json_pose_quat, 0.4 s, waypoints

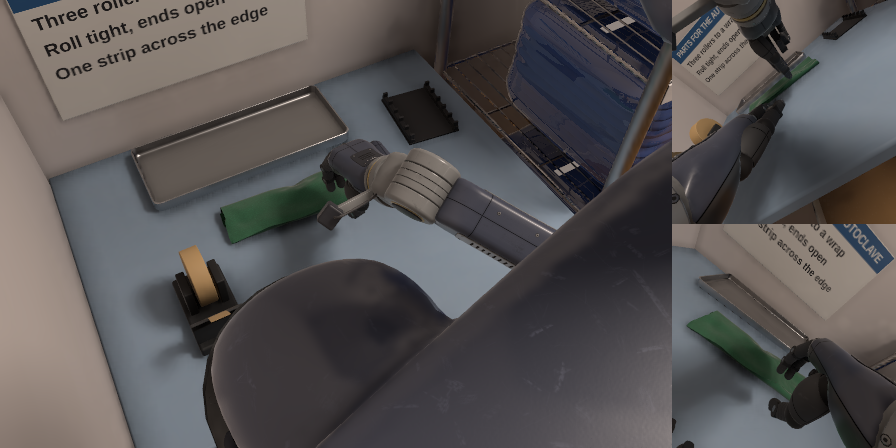R 524 -8 906, 25 1 -97, 97 4 25, 35, tips 15 22 124, 23 72 125, 6 72 125, -10 40 66, -22 39 60. L 344 68 841, 30 0 -95, -95 1 -30, 28, tips 55 -104 75, 27 -144 97, 4 -150 106, -17 -145 97, -40 -123 85. Base. Camera -54 265 1643, 57 -25 -78, -44 -90 -3
{"right": {"position": [0.524, -0.008, 0.906], "rotation": [0.088, 0.688, 0.714, 0.093], "gripper": 0.035, "thumb": [0.015, 0.022, 0.124], "index": [0.023, 0.072, 0.125], "middle": [0.006, 0.072, 0.125], "ring": [-0.010, 0.040, 0.066], "little": [-0.022, 0.039, 0.060]}, "left": {"position": [0.344, 0.068, 0.841], "rotation": [0.108, -0.697, 0.701, -0.106], "gripper": 0.028, "thumb": [0.055, -0.104, 0.075], "index": [0.027, -0.144, 0.097], "middle": [0.004, -0.150, 0.106], "ring": [-0.017, -0.145, 0.097], "little": [-0.040, -0.123, 0.085]}, "base": [0.000, 0.000, 0.000]}

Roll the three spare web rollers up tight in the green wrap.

{"right": {"position": [0.525, 0.030, 0.899], "rotation": [0.100, 0.703, 0.697, 0.100], "little": [-0.021, 0.039, 0.060]}, "left": {"position": [0.340, 0.066, 0.838], "rotation": [0.111, -0.697, 0.700, -0.111], "thumb": [0.056, -0.104, 0.075], "index": [0.027, -0.144, 0.096], "middle": [0.004, -0.153, 0.102]}}
